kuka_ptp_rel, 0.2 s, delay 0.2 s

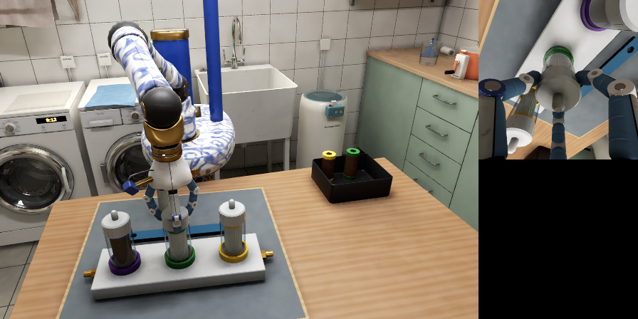R joints 22 48 42 71 -32 72 -168, 625 8 1027, 1 0 -100, -99 -13 -1, 51, tips 0 -33 146, 29 17 146, -29 17 146. Torso joints 582. Base. Camera 1278 70 1507, -88 11 -47, 13 99 -2

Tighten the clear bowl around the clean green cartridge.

PTP_REL {A1 -2.21, A2 -0.99, A3 -4.26, A4 -0.40, A5 3.34, A6 -0.64, A7 18.24}
GRIP(35.9)
SET_middle({middle_x -0.4, middle_y -1.0, middle_z -0.2})
